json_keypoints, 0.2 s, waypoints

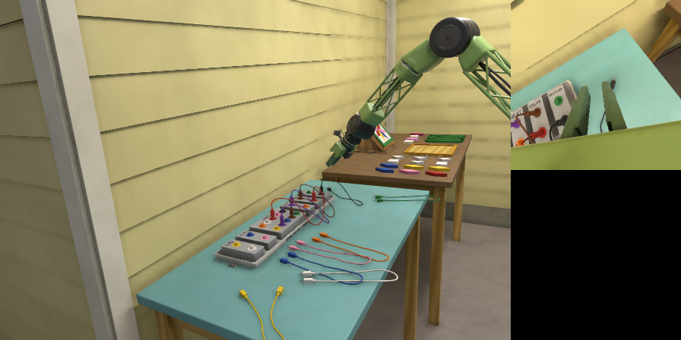R 1007 -195 956, 65 -13 -75, -26 -96 -6, 22. Base. Camera 361 1349 1400, 54 -80 -26, -84 -54 -8
{"arm": {"points": [928.3, -179.5, 1045.0, 1012.0, -175.4, 956.7, 1001.2, -215.5, 954.4]}, "base": [0.0, 0.0, 0.000]}

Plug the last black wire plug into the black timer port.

{"arm": {"points": [924.1, -165.9, 996.7, 1014.5, -194.8, 920.3, 992.3, -230.0, 918.8]}, "base": [0.0, -0.1, -0.001]}
